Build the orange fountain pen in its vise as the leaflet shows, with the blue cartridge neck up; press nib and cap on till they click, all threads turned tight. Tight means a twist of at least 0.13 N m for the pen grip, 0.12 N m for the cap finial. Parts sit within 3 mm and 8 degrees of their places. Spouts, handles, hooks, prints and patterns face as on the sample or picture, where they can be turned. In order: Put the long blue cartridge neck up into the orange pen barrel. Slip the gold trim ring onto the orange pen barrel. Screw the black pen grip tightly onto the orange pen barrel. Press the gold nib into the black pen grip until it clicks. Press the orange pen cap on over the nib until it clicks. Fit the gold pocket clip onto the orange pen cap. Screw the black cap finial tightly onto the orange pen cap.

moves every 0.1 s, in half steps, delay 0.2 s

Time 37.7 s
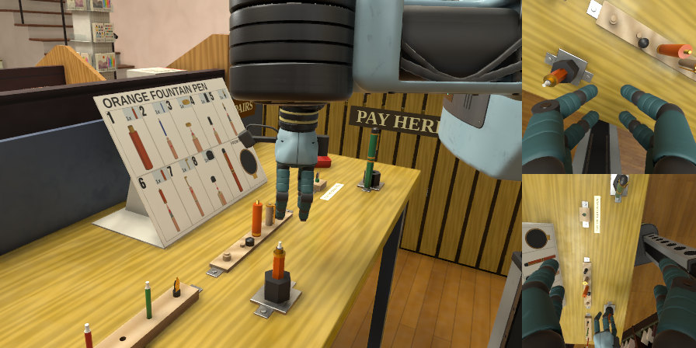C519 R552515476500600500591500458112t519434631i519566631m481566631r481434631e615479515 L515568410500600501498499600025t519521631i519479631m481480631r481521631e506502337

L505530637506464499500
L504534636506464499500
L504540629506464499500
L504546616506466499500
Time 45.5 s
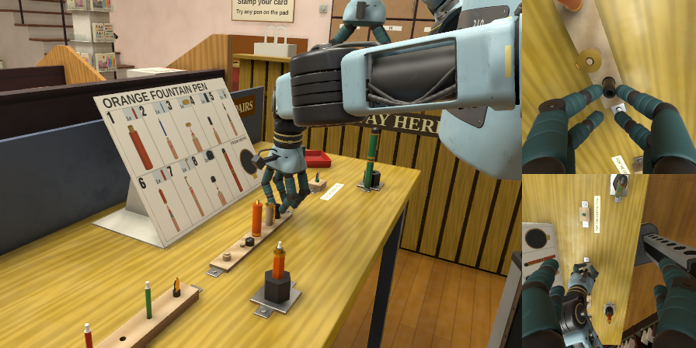C519 R552515476500600500591500458112t519434631i519566631m481566631r481434631e615479515 L515588454501600505435497576013t519515631i519486631m481487631r481514631e521515377

Lm500505500r500496500
Li500500499m500505500
Lm500505500r500496500
Lr500496501
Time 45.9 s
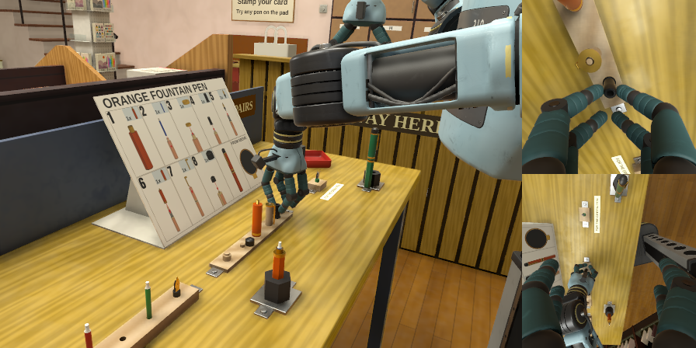C519 R552515476500600500591500458112t519434631i519566631m481566631r481434631e615479515 L515588454501600504435497576013t519516631i519486631m481492631r481510631e521515377

hold
Lr500495500
Lt500497499i500505498m500506497r500496497
Lt500494498i500509497m500510495r500492495
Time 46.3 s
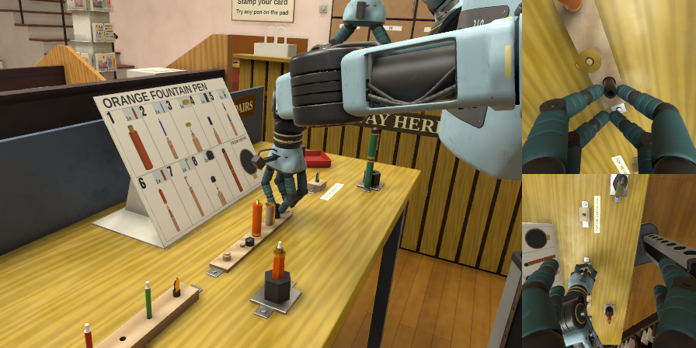C519 R552515476500600500591500458112t519434631i519566631m481566631r481434631e615479515 L515588454501600505435497576013t519516631i519486631m481494632r481508632e521515377

hold
Lm500509496r500493497
hold
hold
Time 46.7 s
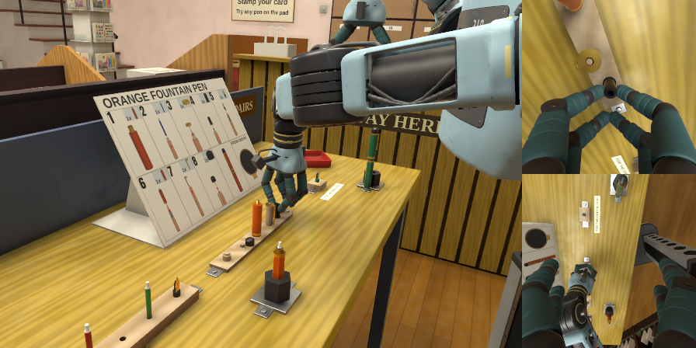C519 R552515476500600500591500458112t519434631i519566631m481566631r481434631e615479515 L515588454501600505435497576010t519514630i519488630m481495631r481507631e521515377

L501480498
L501458496500496500500
L498436486500478500500
L497426469500456500500
L490424438500428500500
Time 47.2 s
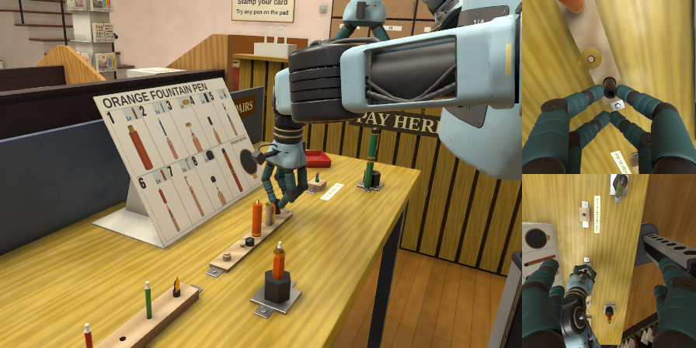C519 R552515476500600500591500458112t519434631i519566631m481566631r481434631e615479515 L515583454501600505432497574010t519514630i519488630m481495631r481507631e520513376

L486428409500408500500
L482436385500394500500
L480444374500388497500
L479450366500386497500
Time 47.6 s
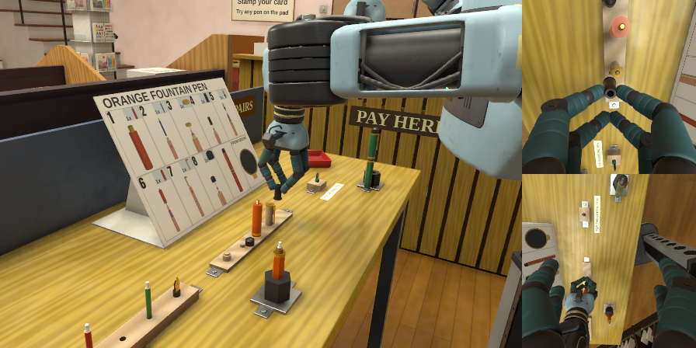C519 R552515476500600500591500458112t519434631i519566631m481566631r481434631e615479515 L513571442498600505407496536010t519514630i519488630m481495631r481507631e511506363

L480456361498384499500
L481462354498384499500
L481466351497384498500
L483472348497386498500
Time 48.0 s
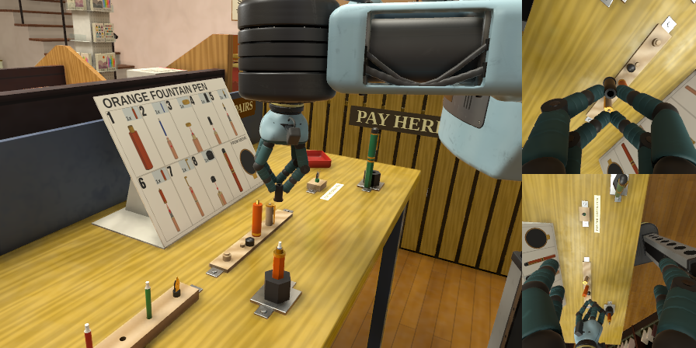C519 R552515476500600500591500458112t519434631i519566631m481566631r481434631e615479515 L510564423496600504402497480010t519514630i519488630m481495631r481507631e506503347

L484480347497388498500
L489490360497398498500e525488376
L491502380498412499500
L495518417498438499500
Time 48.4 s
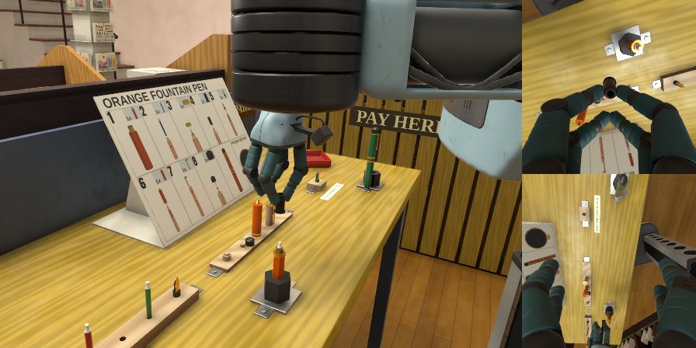C519 R552515475500600500591500458112t519434631i519566631m481566631r481434631e615479515 L506559396495600501439497421010t519514630i519488630m481495631r481507631e508500319

L499530450498462499500
L500526477498482499500
hold
hold
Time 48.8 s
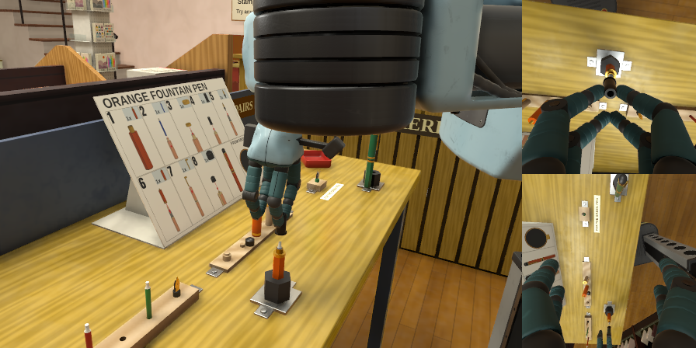C519 R552515475500600500591500458112t519434631i519566631m481566631r481434631e615479515 L505563385495600499464498407010t519514630i519488630m481495631r481507631e511501310

hold
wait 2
L501502498
L501506498500500497500
L501510498
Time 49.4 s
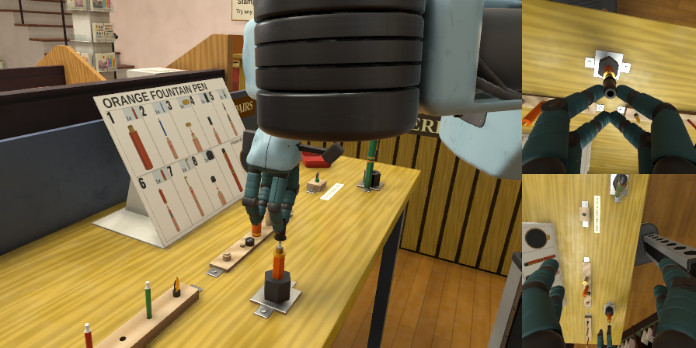C519 R552515475500600500591500458112t519434631i519566631m481566631r481434631e615479515 L505563385496600499465497406010t519514630i519488630m481495631r481507631e511501310

L504512498
L504512498
L502512497
L501512498
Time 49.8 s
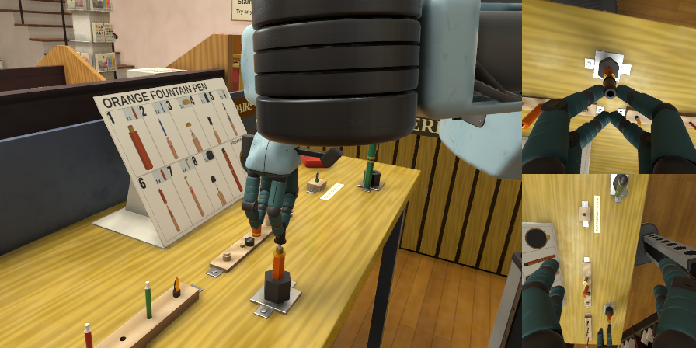C519 R552515475500600500591500458112t519434631i519566631m481566631r481434631e615479515 L505565385497600498465497406010t519514630i519488630m481495631r481507631e511502310

L501512498
L501512498
L501512498
hold
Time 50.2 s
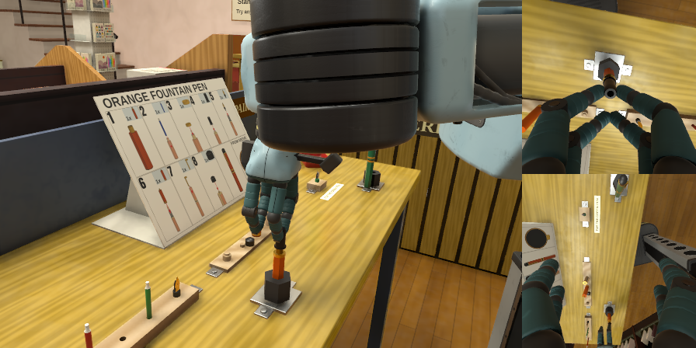C519 R552515475500600500591500458112t519434631i519566631m481566631r481434631e615479515 L505567385497600498465497406010t519514630i519488630m481495631r481507631e511503310

hold
hold
hold
hold
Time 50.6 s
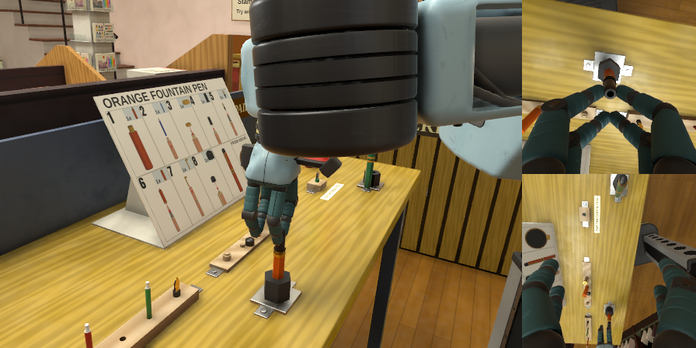C519 R552515475500600500591500458112t519434631i519566631m481566631r481434631e615479515 L505568385497600498465497406010t519514630i519488630m481495631r481507631e511504310

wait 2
L505502504502544501500t500494498i500511496m500512495r500489495
L511502509502590501500t500493498i500512495m500512494r500488494
L516502512502628501500m500513494
L521502512499642502500e496490505
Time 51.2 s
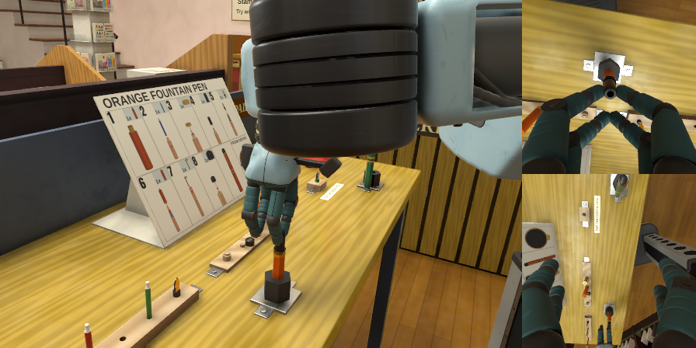C519 R552515475500600500591500458112t519434631i519566631m481566631r481434631e615479515 L506568386497600499455498411009t519514630i519489630m481496631r481507631e511504310

L522502508499646502500r500488494e498488503
L524502502500646500500e500486497
L525502497502646501500
L525502492503646500500
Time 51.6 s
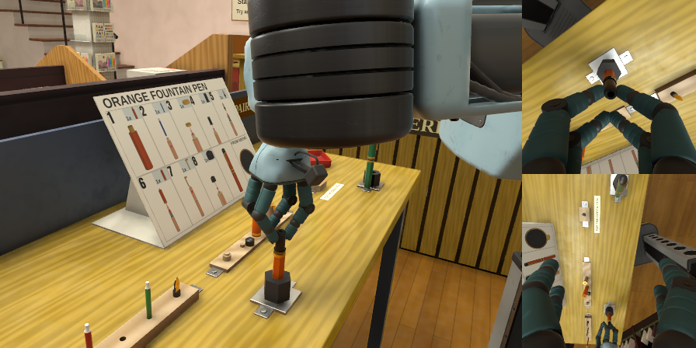C519 R552515476500600500591500458112t519434631i519566631m481566631r481434631e615479515 L508569387496600501409497460009t519514630i519489630m481496631r481507631e510503311

L522502489502646501500
L520502485500646500500
L518502481500646500500
L513502477500646500500e508490481
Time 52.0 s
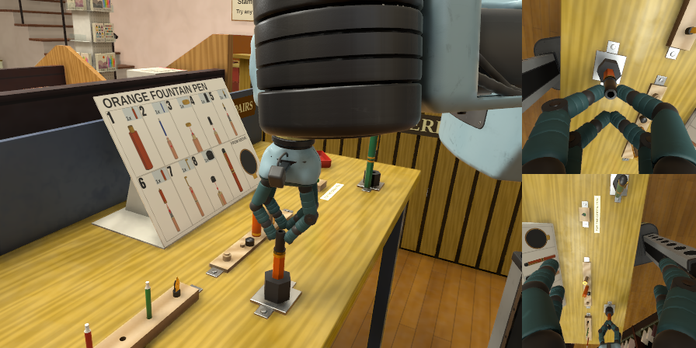C519 R552515476500600500591500458112t519434631i519566631m481566631r481434631e615479515 L512569387499600504413497549009t519514630i519489630m481496631r481507631e511501309

L509502476500646500500e507488482
L504502475500646500500
L500502474500646500500
L496502476501646498500
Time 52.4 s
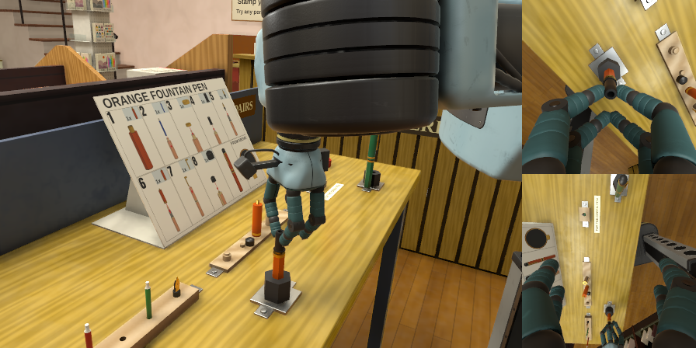C519 R552515476500600500591500458112t519434631i519566631m481566631r481434631e615479515 L514569384502600503477497597009t519514630i519489630m481496631r481507631e512500306

L492502478501646498500
L486502479500646500500e504494495
L483502483500646500500e500490500
L482502488500646500500e498492506
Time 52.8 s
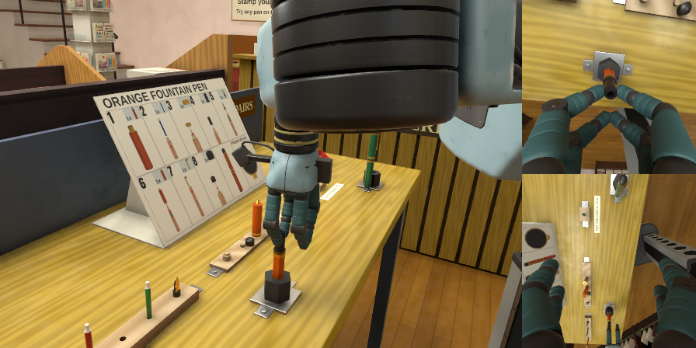C519 R552515475500600500591500458112t519434631i519566631m481566631r481434631e615479515 L513569380504600501556497583009t519514630i519489630m481496631r481507631e513499304

L481502492500646500500e497492507
L478502495500646500500
L479502501499646502500
L479502507499646502500
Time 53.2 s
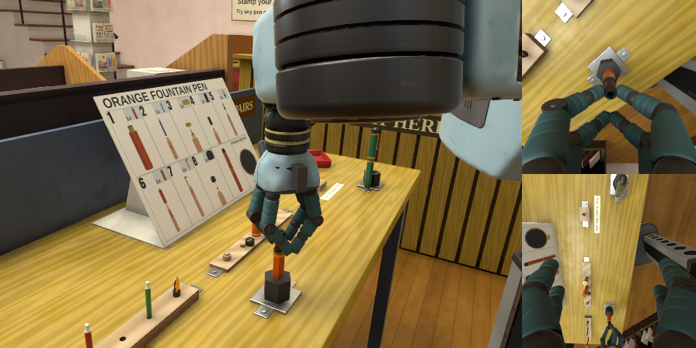C519 R552515475500600500591500458112t519434631i519566631m481566631r481434631e615479515 L510569379504600499597497525009t519514630i519489630m481496631r481507631e513498305

L481502511499646502500
L486502514500646500500e491492521
L489502517500646500500
L493502518500640500500
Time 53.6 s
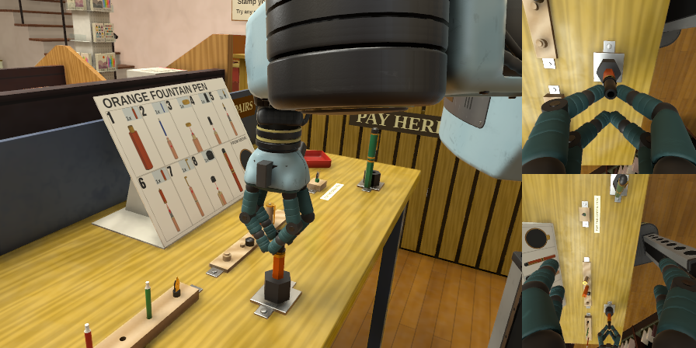C519 R552515475500600500591500458112t519434631i519566631m481566631r481434631e615479515 L506569380500600496578497438009t519514630i519489630m481496631r481507631e512497308

L497502513500602500500
hold
hold
hold
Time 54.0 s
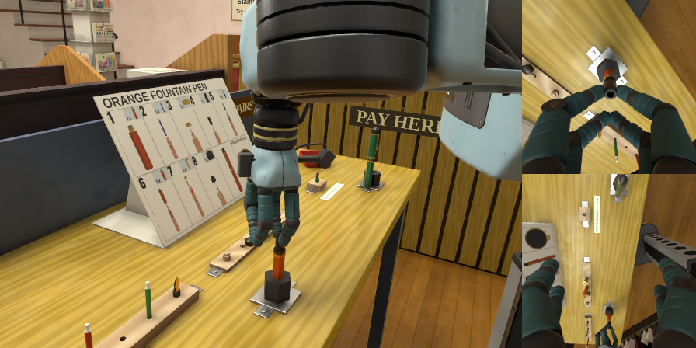C519 R552515476500600500591500458112t519434631i519566631m481566631r481434631e615479515 L505569383498600497519497402009t519514630i519489630m481496631r481507631e511496310

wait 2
Lt500495499i500508498m500509496r500491497
Lt500509503i500492503m500492503r500507503
Lt500527505i500469506m500471506r500526505
Lt500544502i500454503m500449503r500549502
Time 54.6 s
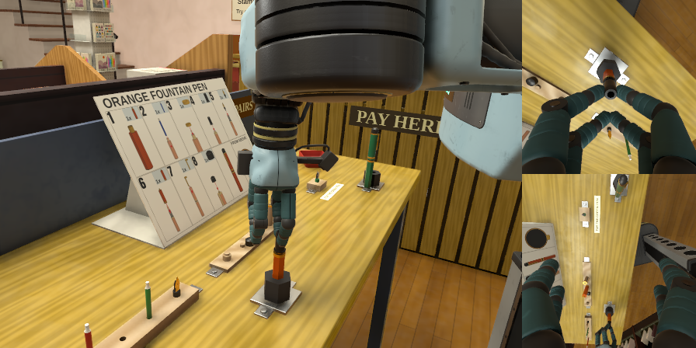C519 R552515476500600500591500458112t519434631i519566631m481566631r481434631e615479515 L505569383498600497514497401009t519514630i519489630m481496631r481507631e511496310

Li500454499m500447499r500544501
L501498498t500525496i500467495r500535496
Lt500514496m500478494r500522495
hold
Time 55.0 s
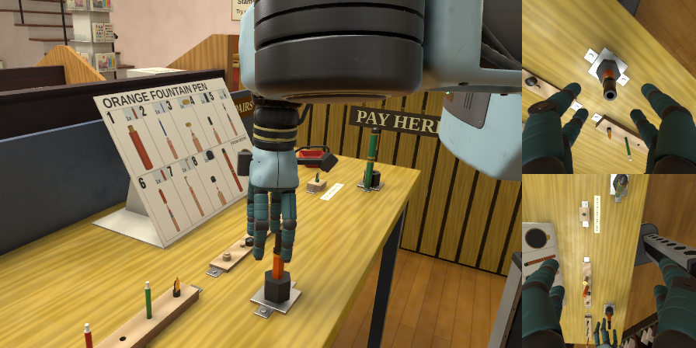C519 R552515475500600500591500458112t519434631i519566631m481566631r481434631e615479515 L505569383498600497514497401093t519556634i519446635m481449636r481549635e511496310

Lm500495498
L502500494502476501500t500488500i500511499m500510499r500490499
L506502487502430501500m500512500
L511504480500388500500t500488500i500511500m500511500r500489500
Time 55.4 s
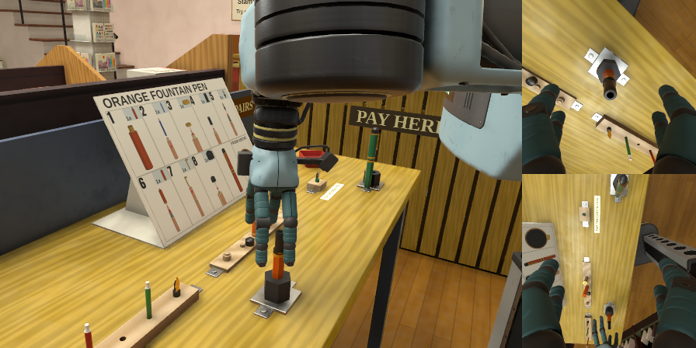C519 R552515475500600500591500458112t519434631i519566631m481566631r481434631e615479515 L505569383498600497515497401112t519565631i519435631m481435631r481565631e511496310

L515504478500364500500t500489500i500511500m500511500r500490500e507506485
L519504479500356500500t500489496i500512498m500511499r500489498e508504481
L522504485500354500500t500489491i500511495m500511495r500489495e507506485
L524504489500354500500t500485485i500512489m500511489r500488489e507506482
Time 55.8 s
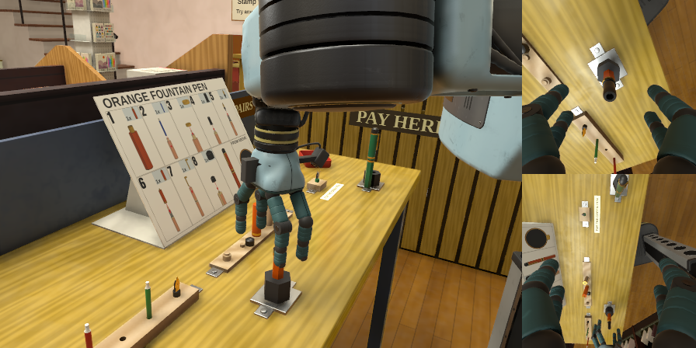C519 R552515475500600500591500458112t519434631i519566631m481566631r481434631e615479515 L506570380500600496568497427084t519549631i519449631m481449631r481551631e512497307

L525504494502352501500t500485484i500517483m500517482r500483483e506508487
L524504499502352501500t500488487i500515484m500514484r500486484e505508491
L523504503502352501500t500491492i500511488m500511488r500489488e502510494
L522506508500352500500t500492496i500508492m500508492r500492492e500512500
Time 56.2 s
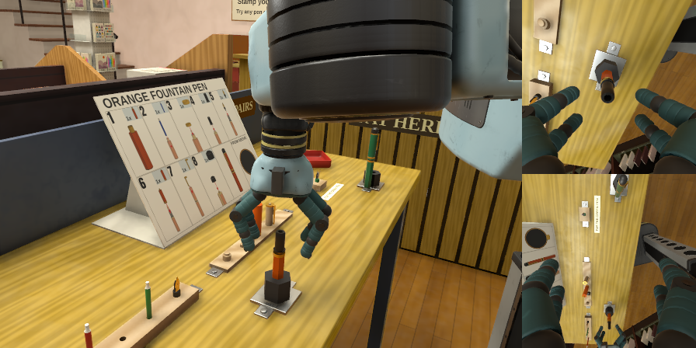C519 R552515475500600500591500458112t519434631i519566631m481566631r481434631e615479515 L510570379502600498600498502048t519530615i519466620m481466620r481534620e513499305

L521506512500352500500t500490498i500508496m500508496r500492496e498512503
L517506517500352500500i500509498m500509498r500491498e495512509
L513504518500352500500t500499499i500503499m500504499r500497499e494512513
L507502521500352500500t500496499i500503498m500503498r500497498
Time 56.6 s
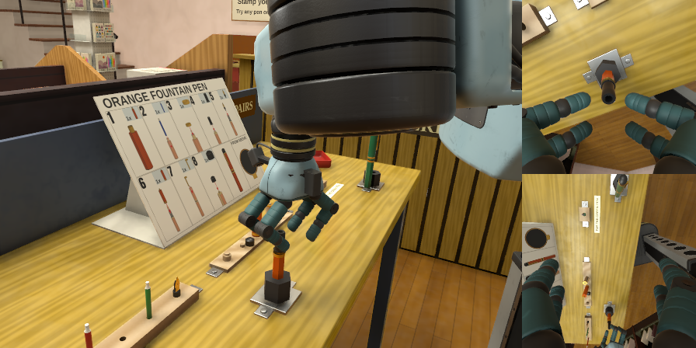C519 R552515475500600500591500458112t519434631i519566631m481566631r481434631e615479515 L513571380503600500565498576027t519520610i519477610m481476610r481523610e513500306

L504502521499352502500t500499500i500503500m500504500r500496500
L497500520499352502500t500498499i500503498m500503498r500497498
L494500521499354502500t500497499i500505498m500505498r500494498
L488500518499354502500t500499500i500501500m500501500r500499500e492510519
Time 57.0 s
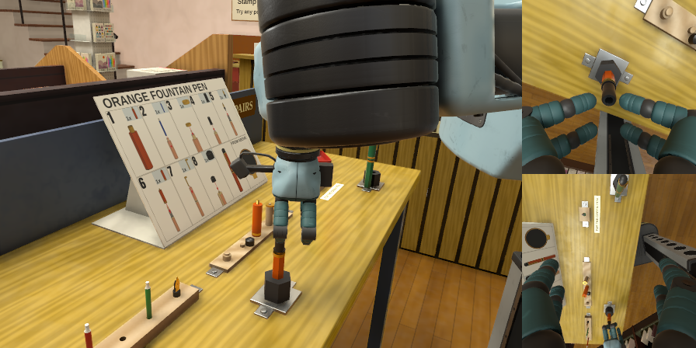C519 R552515475500600500591500458112t519434631i519566631m481566631r481434631e615479515 L514572384502600501486499599019t519516609i519481609m481481609r481519609e511503308

L486500514500352500500t500501501i500501501e494506513
L483500509500352500500t500502501
L481498505500352500500m500500501
L479500501498352499500
